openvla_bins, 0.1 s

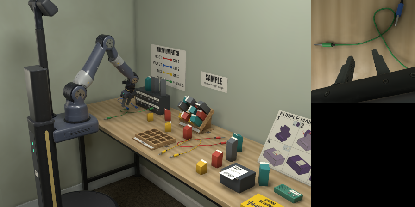R -217 7 2504, -27 83 49, 61 -25 75, 40. Base. Camera 884, -1 -95 -31

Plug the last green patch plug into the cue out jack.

123 129 126 129 113 123 92 128 128 128
